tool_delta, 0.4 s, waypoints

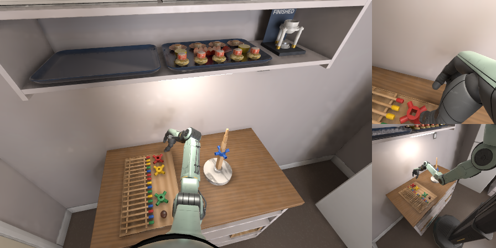R -126 783 647, -52 85 -10, -19 0 98, 32, tips 19 20 149, 20 91 150, 8 52 89, -13 48 80. Base. Head -11 43. Camera 948, 0 68 73, 100 0 0

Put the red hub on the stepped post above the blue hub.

R500510613501495498499t500500500i500500500m500500500r500500500 B500500500
